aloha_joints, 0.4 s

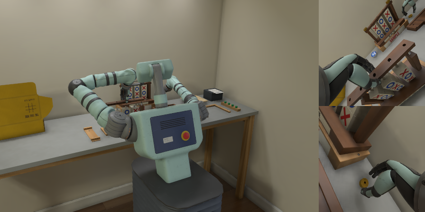R joints 86 49 -20 42 86 -85 5, 773 -363 837, 0 1 -100, 95 31 0, 41, tips 13 12 105, 18 66 106, 4 66 105. L joints 128 56 -67 120 124 -121 134, 487 47 990, 0 1 -100, -100 -1 0, 24, tips 13 -21 105, 17 -57 105, 4 -57 105. Torso joints 93. Base. Camera -990 629 1526, 82 -46 -34, -48 -88 2
[2.228, 0.977, -1.170, 2.102, 2.162, -2.112, 2.335, 0.29, 0.013, -0.021, 0.105, 0.017, -0.057, 0.105, 0.004, -0.057, 0.105, 1.502, 0.853, -0.343, 0.727, 1.494, -1.489, 0.095, 0.51, 0.013, 0.012, 0.105, 0.018, 0.066, 0.106, 0.004, 0.066, 0.105, 0.093, 0.000, 0.000, 0.000]

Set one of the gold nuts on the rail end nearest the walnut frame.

[2.217, 0.980, -1.170, 2.114, 2.149, -2.104, 2.338, 0.11, 0.014, -0.031, 0.102, 0.017, -0.050, 0.103, 0.004, -0.053, 0.104, 1.502, 0.853, -0.343, 0.727, 1.494, -1.490, 0.095, 0.51, 0.012, 0.013, 0.105, 0.017, 0.066, 0.106, 0.004, 0.066, 0.105, 0.093, 0.000, 0.000, 0.000]
